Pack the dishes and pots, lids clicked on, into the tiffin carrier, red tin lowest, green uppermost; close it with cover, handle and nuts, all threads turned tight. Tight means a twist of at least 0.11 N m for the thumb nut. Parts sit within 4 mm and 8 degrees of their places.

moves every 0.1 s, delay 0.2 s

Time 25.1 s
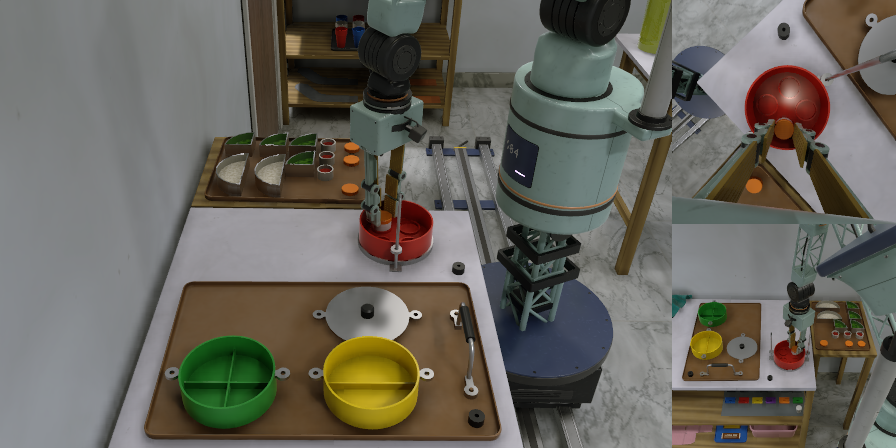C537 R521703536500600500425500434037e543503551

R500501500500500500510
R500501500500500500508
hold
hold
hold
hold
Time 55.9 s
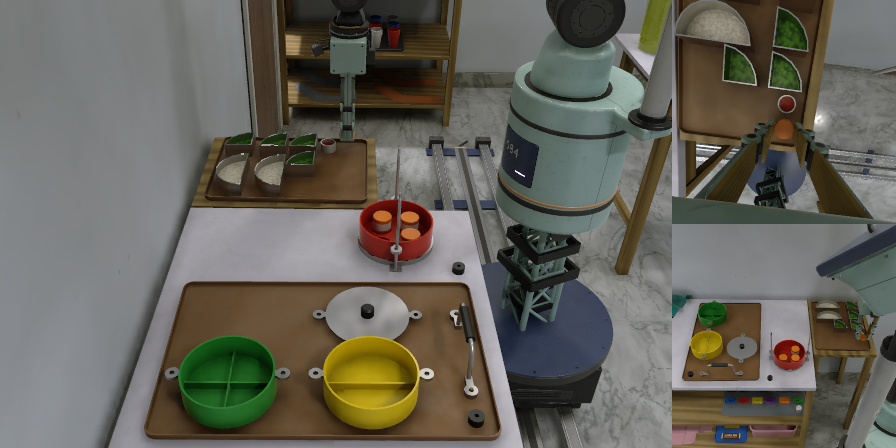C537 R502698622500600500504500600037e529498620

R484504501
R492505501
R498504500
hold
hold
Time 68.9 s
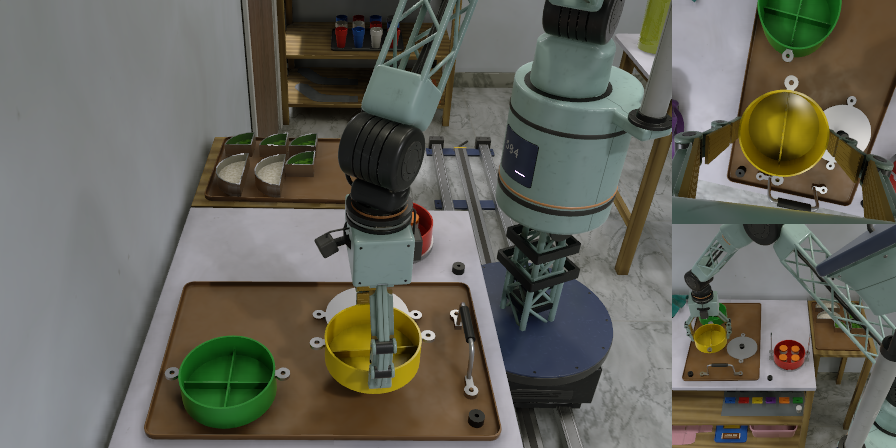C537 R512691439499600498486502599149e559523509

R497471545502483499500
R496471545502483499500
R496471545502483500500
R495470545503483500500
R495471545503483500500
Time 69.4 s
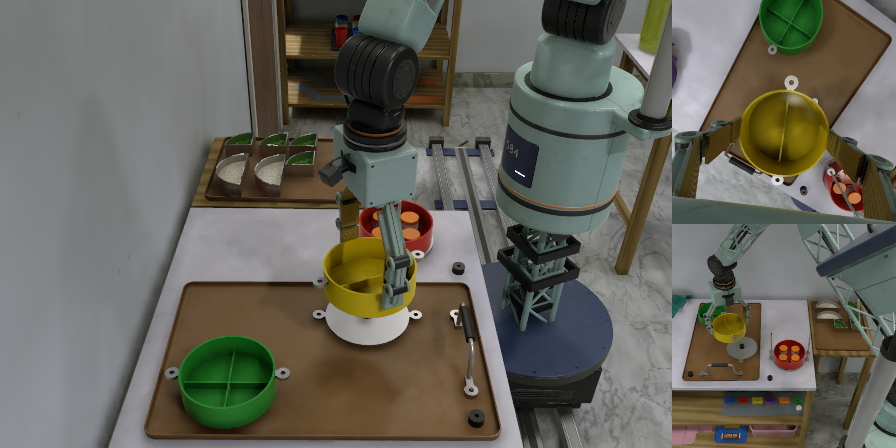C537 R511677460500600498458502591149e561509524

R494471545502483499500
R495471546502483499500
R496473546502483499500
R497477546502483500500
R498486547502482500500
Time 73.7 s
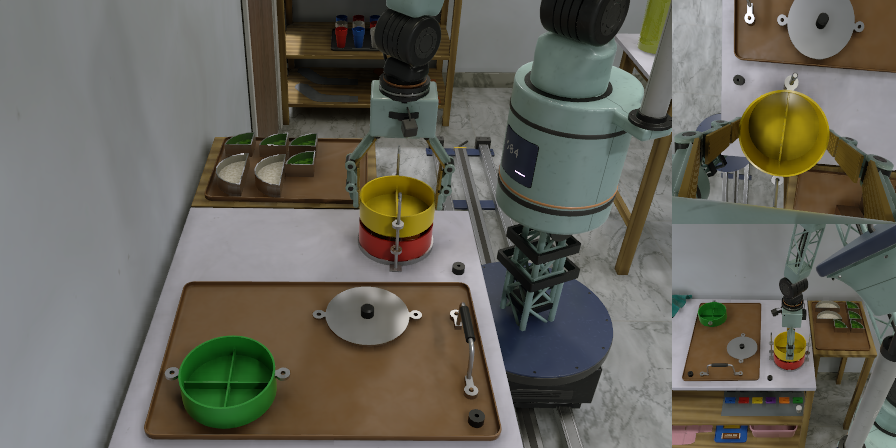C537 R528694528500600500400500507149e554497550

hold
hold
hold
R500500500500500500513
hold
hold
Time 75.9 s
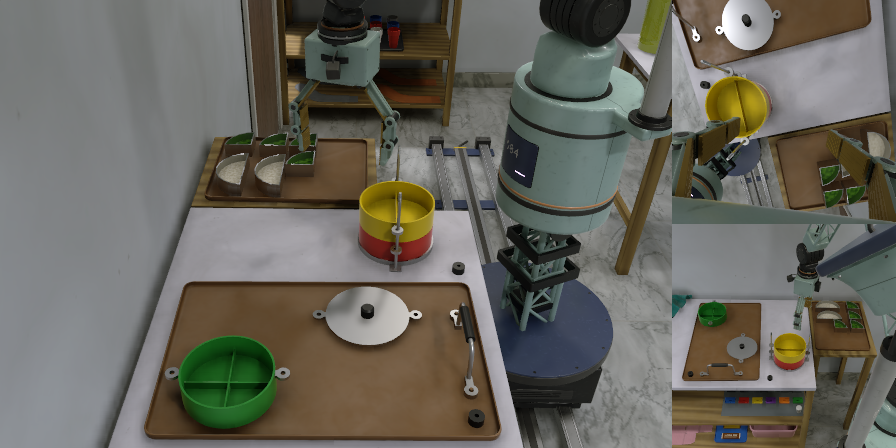C537 R499673546502600498409502542152e552488574

R466517539502531501460
R466517538502531501461
R466518538502531501500
R466517539502531502500
R466518538502531502500
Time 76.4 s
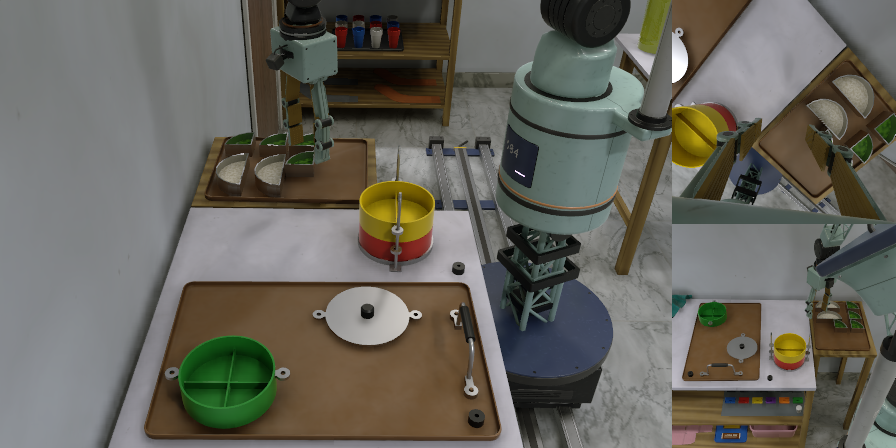C537 R479681568502600499452502588073e535496587

R469521533502528502500
R472523527502524502500
R482523518501516501500
R491519509501508502500
R497513503
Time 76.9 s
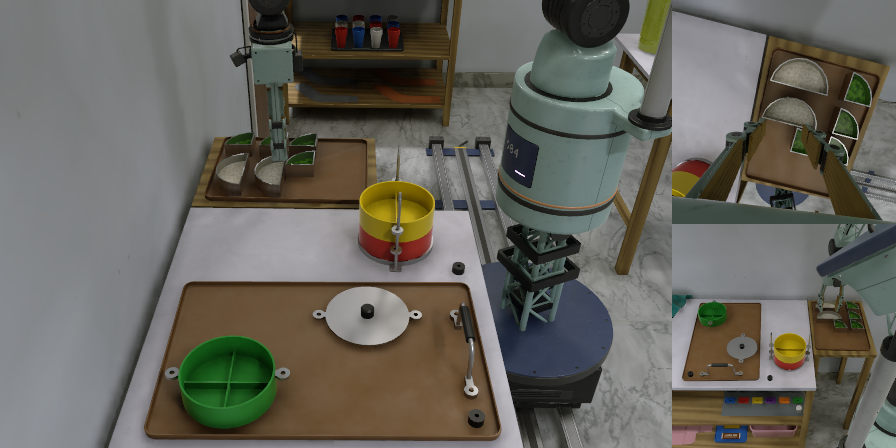C537 R464691584501600499497501600070e523505595

R499507500
R500502500501500501500
hold
hold
hold
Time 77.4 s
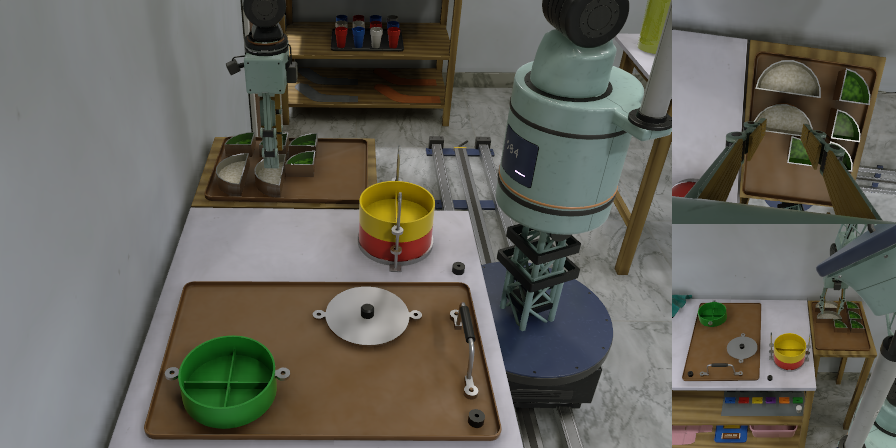C537 R462696586500600500504500600070e519509595

hold
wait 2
R500512500
R500523499
R500526499
R501519499
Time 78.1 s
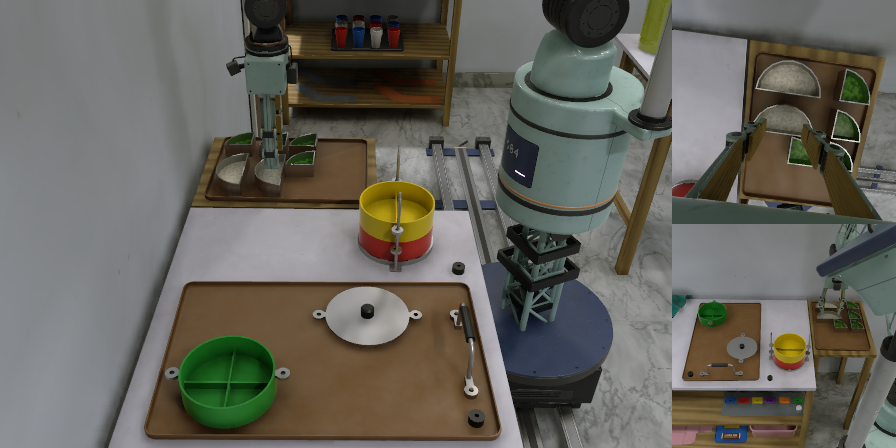C537 R462698586500600500504500600070e518510595

R500510500
R500504500500500500521
hold
hold
hold
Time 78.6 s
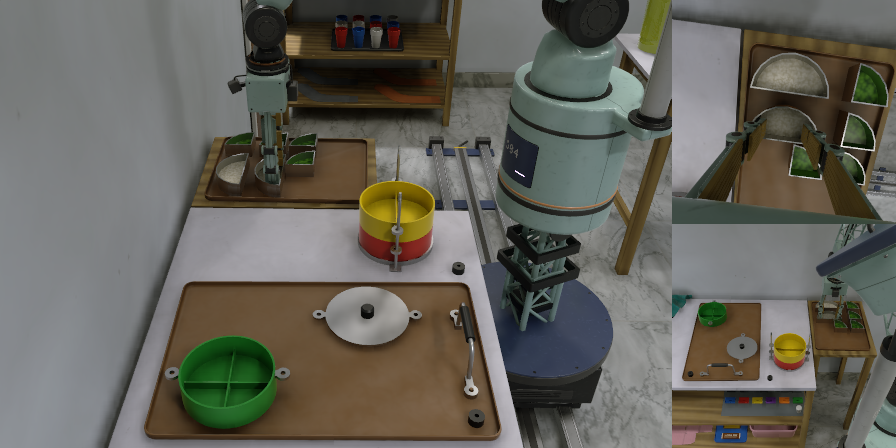C537 R462706586500600500504500600070e512516594

hold
hold
hold
hold
R500487500
R500473500
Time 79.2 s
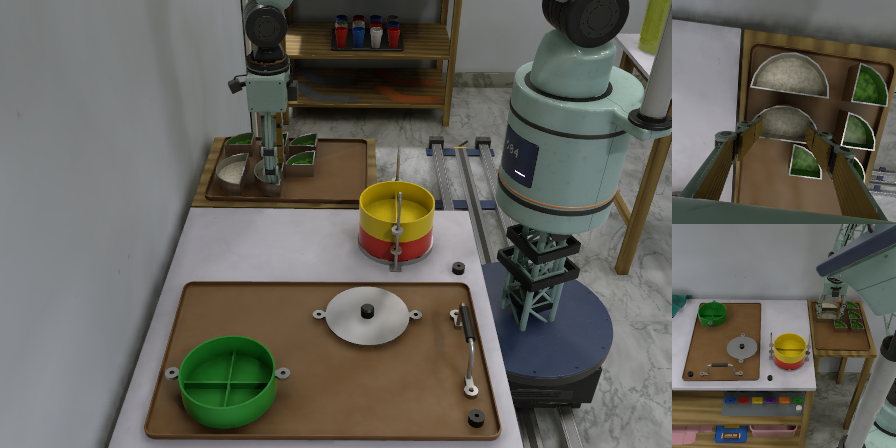C537 R462707586500600500504500600090e512516594

R501458500
R503453497
R514456487
R525464476
R533475469
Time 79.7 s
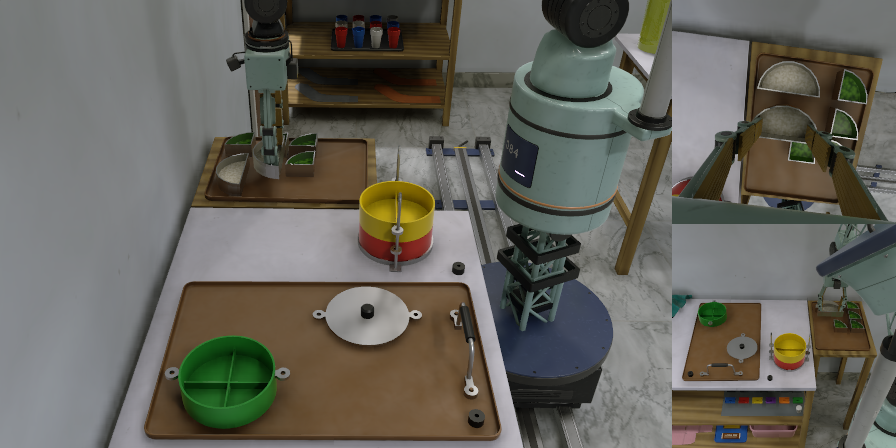C537 R463689585500600500504500600090e526502595

R537481466500501499500
R538484465
R538484464
R538484465
R538484465
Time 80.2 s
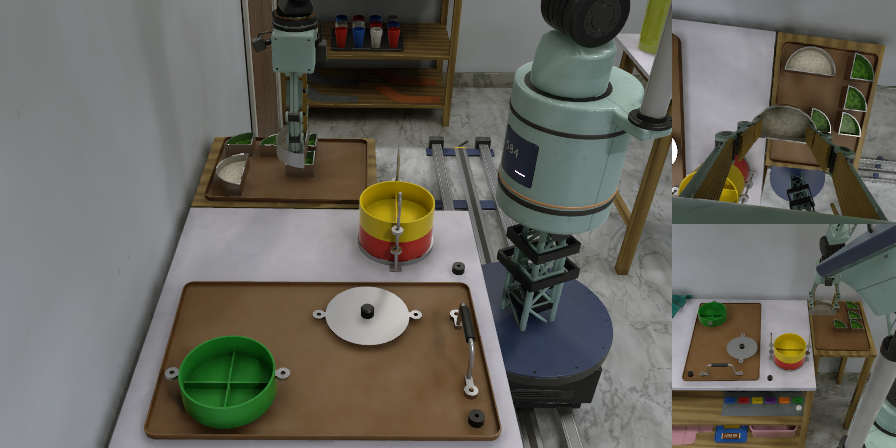C537 R481676568499600501505499600090e544491585

R537485464
R538487464499501498500
R539492464
R540497463
R540501462
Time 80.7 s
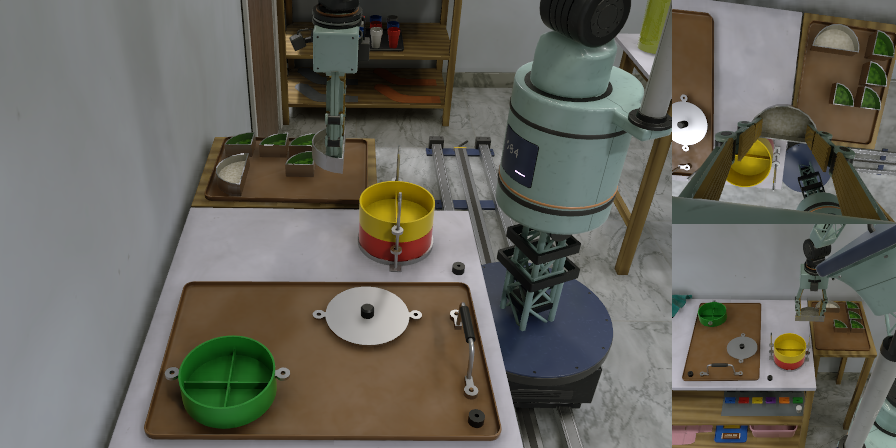C537 R501669549499600501506499600090e560484575

R539504464
R533512470
R525520477
R513523487498501498500
R505519495
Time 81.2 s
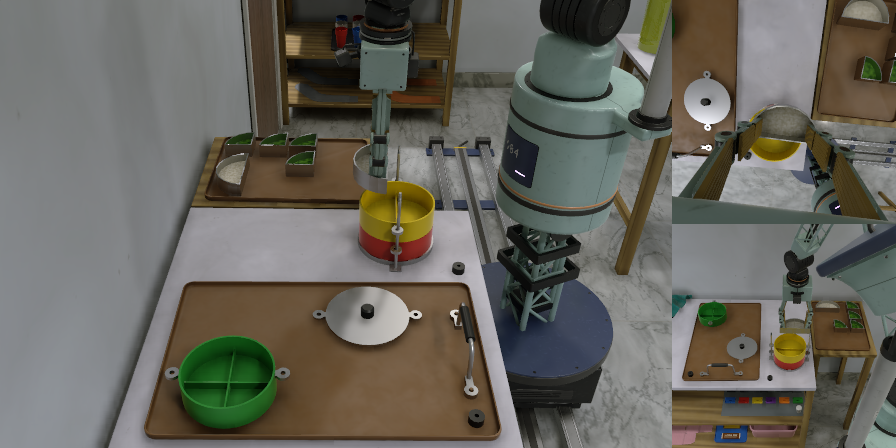C537 R521671531499600502506499600090e567484563

R500512500
R500507500
hold
hold
hold
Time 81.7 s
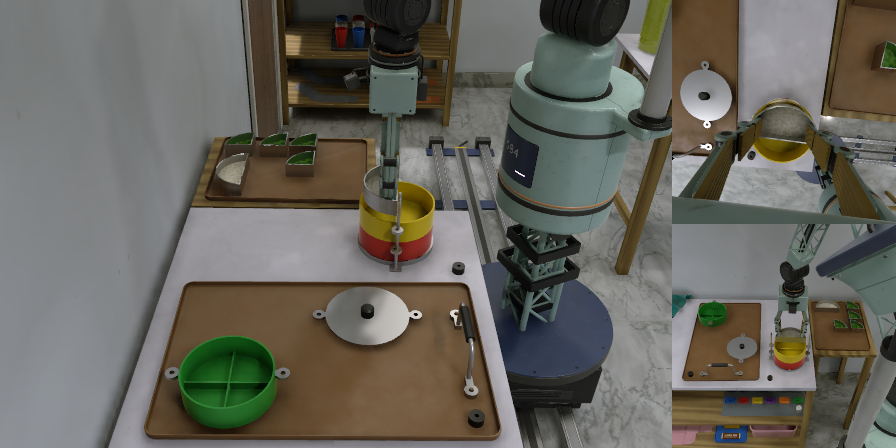C537 R523679529500600500507500600090e562487560

hold
hold
R500503500
R500507500
R500511500
R500513500
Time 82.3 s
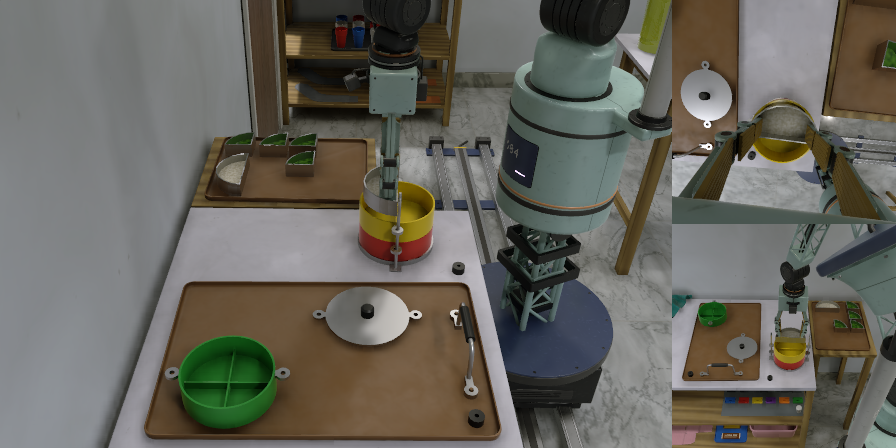C537 R523680529500600500507500600090e561488559

R498514500500499501500
R497515500
R499515500500500500500
R500515500
R501512500
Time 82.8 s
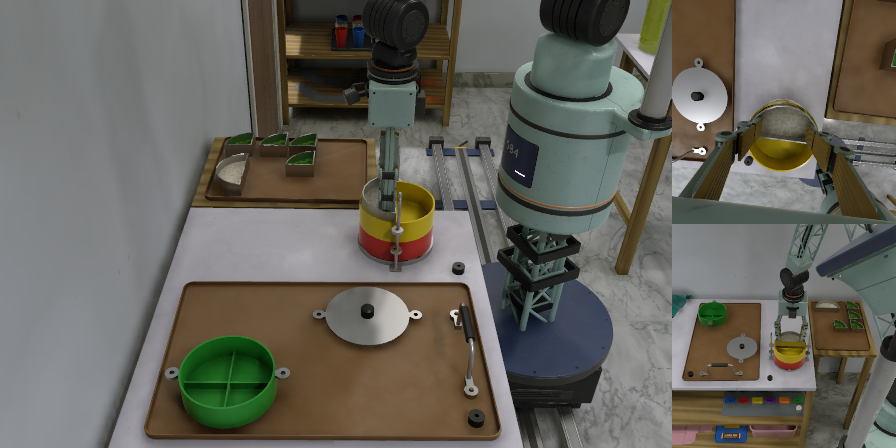C537 R522687529500600500506500600090e555493554

R501509500
R500505500
R500501500
hold
hold
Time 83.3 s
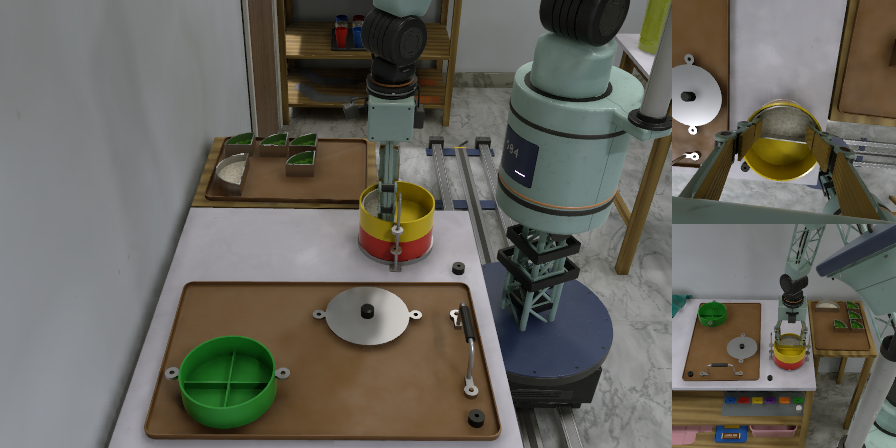C537 R523693529500600500506500600090e552496552

R500500500500500500490
R500500500500500500490
R500500500500500500490
R500500500500500500490
R500500500500500500493
hold
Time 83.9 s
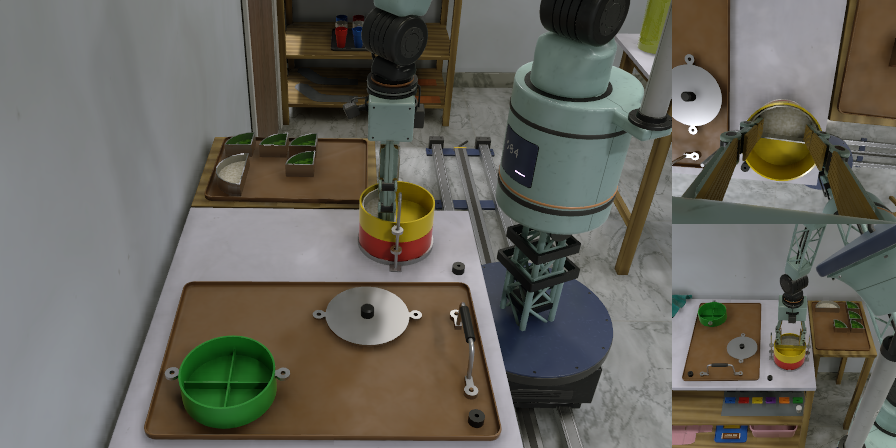C537 R523693529500600500506500600081e552496552

hold
hold
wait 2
R500487500
R498473500
R489462503
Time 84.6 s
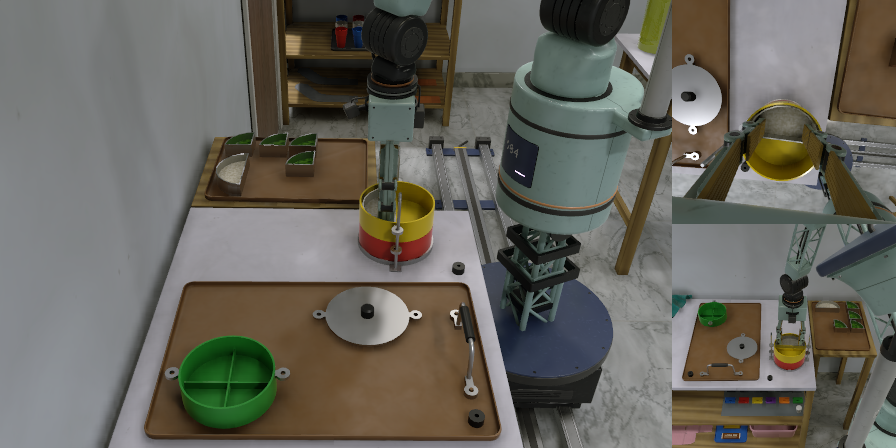C537 R523692529500600500506500600074e554495553

R476464507
R463476515
R455490523
R450501528
R452505532501500501496
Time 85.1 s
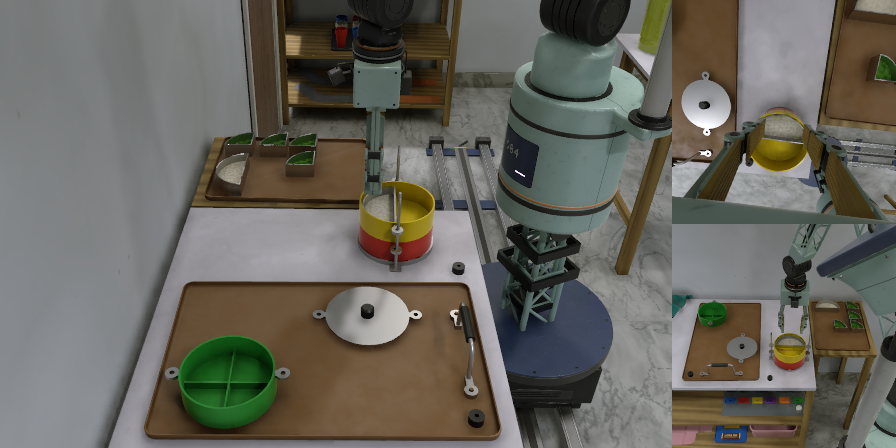C537 R511676533500600499506501600074e556488566

R453509534501499501500
R454511534
R455511535
R455511536
R456512537
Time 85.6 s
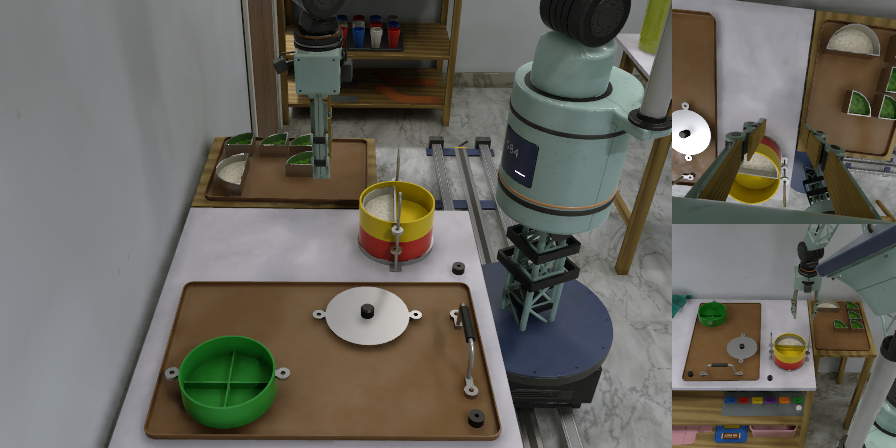C537 R488679548502600499505501600070e543494574

R456512536
R456512536
R456512536
R456512536
R456512535
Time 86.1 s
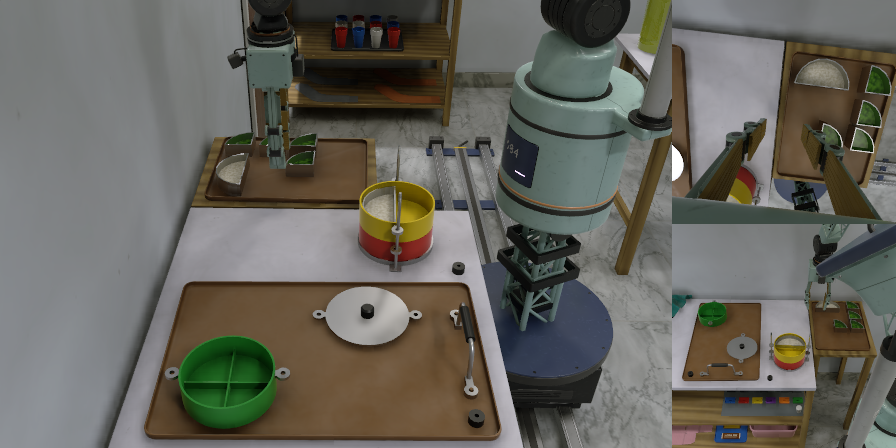C537 R463685569502600499505501600070e525504588

R459515532501499502500
R465518528
R475518519
R486517511
R494512504
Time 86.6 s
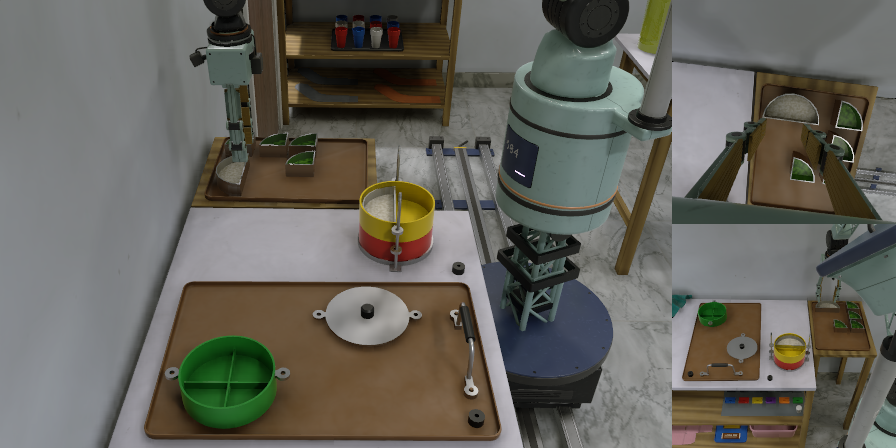C537 R442692585502600499504501600070e512516597

R498507501
R500502500
hold
hold
hold
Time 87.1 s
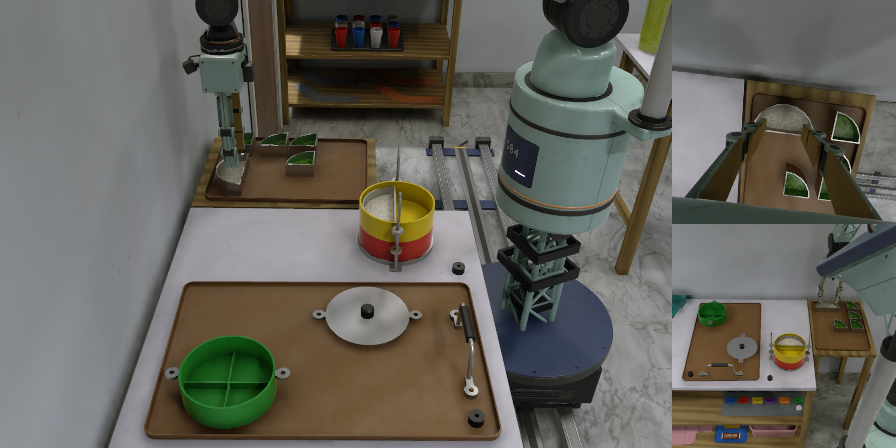C537 R439696587501600500504500600070e510518597

hold
R500512500
R500523500
R500527500
R501520500
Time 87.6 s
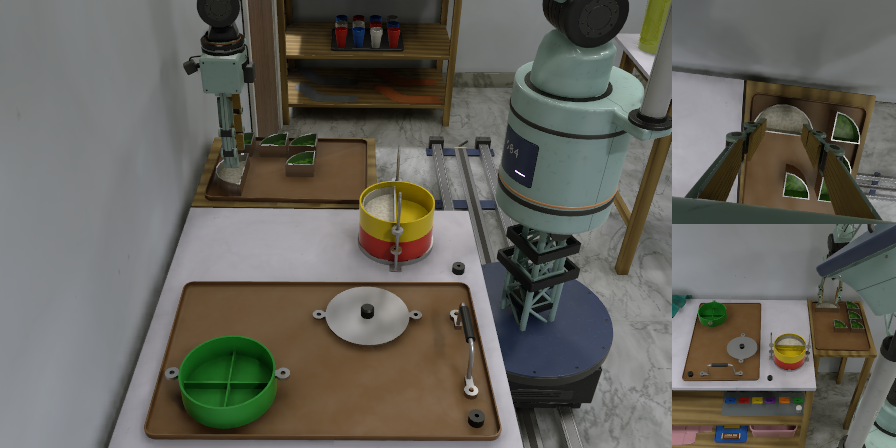C537 R439699587500600500504500600070e507521596

R500510500
R500504500500500501521
hold
hold
hold
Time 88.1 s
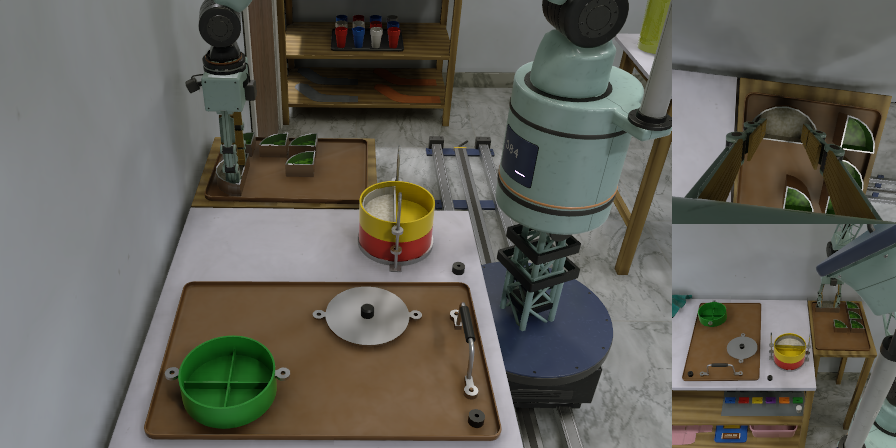C537 R439707587500600500504500600077e505524596

hold
hold
R501486499500498500500
R505474496500495500500
R516468488500485500500
